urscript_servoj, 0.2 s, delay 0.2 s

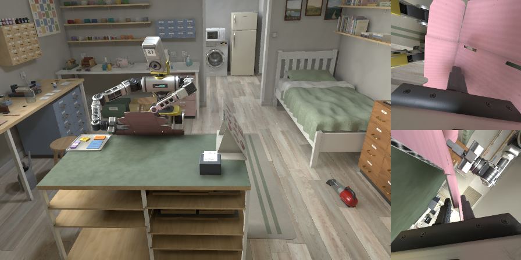R joints 66 57 -83 70 -10 77 -64, 479 -208 934, -3 99 -10, -74 4 67, 24. L joints 99 5 -118 100 -84 62 -3, 361 -23 810, 0 0 -100, 100 -6 0, 0. Torso joints 358. Base. Camera 2217 257 1704, -91 0 -42, 2 100 -3
servoj([1.1543, 0.9930, -1.4554, 1.2263, -0.1693, 1.3466, -1.1137]) # right
rq_move(200) # right
servoj([1.7334, 0.0948, -2.0512, 1.7423, -1.4721, 1.0903, -0.0495]) # left
rq_move(255) # left
set_torso([0.358])
set_base([0.000, 0.000, 0.0000])

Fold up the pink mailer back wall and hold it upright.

servoj([1.1551, 0.9650, -1.4505, 1.2694, -0.1847, 1.2830, -1.0936]) # right
servoj([1.7334, 0.0945, -2.0517, 1.7419, -1.4733, 1.0897, -0.0490]) # left
